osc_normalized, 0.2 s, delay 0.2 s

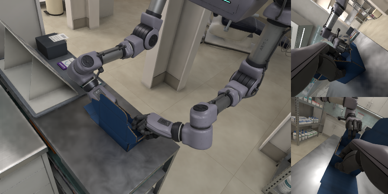R 417 -80 25, -25 21 -94, -2 97 22, 0, tips 16 40 123, 21 53 125, 5 54 125, -12 43 55, -28 40 51. L 424 81 68, 38 -43 -82, -7 87 -49, 31, tips 17 -27 123, 23 -73 125, 5 -73 125, -11 -40 66, -27 -38 60. Base. Camera 815 371 697, -58 -45 -68, -71 69 15

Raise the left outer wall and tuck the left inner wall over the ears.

[0.000, 0.000, 0.000, 0.000, 0.000, 0.000, 1.00, 0.000, 0.000, 0.000, 0.000, 0.000, 0.000, 0.000, 0.000, 0.000, 0.000, 0.000, 0.000, 0.000, 0.000, 0.000, 0.001, -0.003, 0.005, 0.000, 0.000, 0.000, 0.26, -0.003, 0.010, -0.002, 0.000, 0.000, 0.000, 0.000, 0.000, 0.000, 0.000, 0.000, 0.000, 0.000, 0.000, 0.000, 0.000, 0.000, 0.000]
